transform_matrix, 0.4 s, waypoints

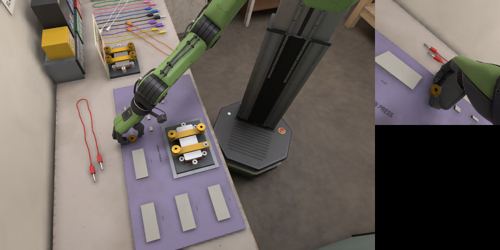R 583 -442 27, 0 0 -100, 69 -72 0, 36, tips 15 21 124, 24 72 126, 7 72 125, -10 41 66. Base. Camera 850 -131 728, -47 -19 -86, -37 93 1
matrix: 0.725 0.689 0.002 0.583 0.689 -0.725 0.000 -0.442 0.002 0.001 -1.000 0.027; gripper: 0.036; thumb: 0.015 0.021 0.124; index: 0.024 0.072 0.126; middle: 0.007 0.072 0.125; ring: -0.010 0.041 0.066
base: 0.000 0.000 0.000

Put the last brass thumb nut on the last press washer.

matrix: 0.724 0.690 0.004 0.583 0.690 -0.724 0.001 -0.442 0.003 0.002 -1.000 0.027; gripper: 0.024; thumb: 0.015 0.027 0.124; index: 0.024 0.064 0.125; middle: 0.006 0.068 0.125
base: 0.001 0.000 0.000
